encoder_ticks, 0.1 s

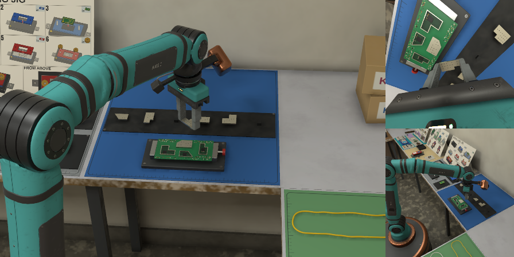R joints 33 4 102 0 73 21, 590 -347 67, 0 0 -100, 81 59 1, 45. Camera -730 -274 1056, 79 -5 -61, -8 -100 -2
2427,2098,3211,2052,2879,2282,45

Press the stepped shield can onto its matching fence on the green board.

2466,2072,3243,2047,2876,2513,34
